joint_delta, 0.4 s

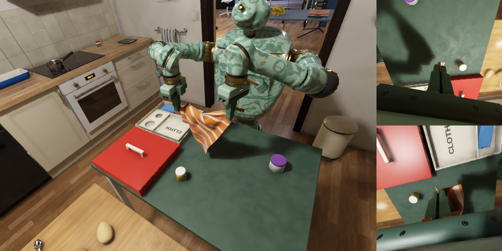R joints 117 26 -91 80 -118 123 102, 546 -137 238, 0 1 -100, -100 0 0, 3. L joints 109 21 -70 81 144 -139 9, 545 97 273, 10 -5 -99, 96 -25 11, 2. Torso joints 285. Base. Camera 1042 294 681, -61 -47 -64, -54 83 -10

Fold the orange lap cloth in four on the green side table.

R519364491340507518462502 L596546378399619480532501 B500500500
